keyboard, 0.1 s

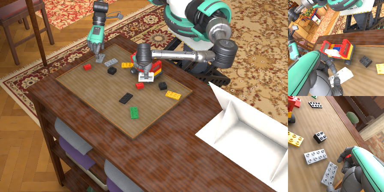R -226 1106 1426, -1 100 -1, -22 -1 -98, 40, tips 15 9 117, 15 85 117, 6 44 74, -10 40 66, -21 39 60. L -2 1021 1165, -3 100 0, 4 0 -100, 4, tips 18 -33 107, 18 -59 108, 7 -45 63, -10 -42 56, -22 -42 51. Base. Camera 1969, -1 70 71, 100 1 0

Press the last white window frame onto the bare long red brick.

R> x1 L> d2 r6 w15 e4 x4
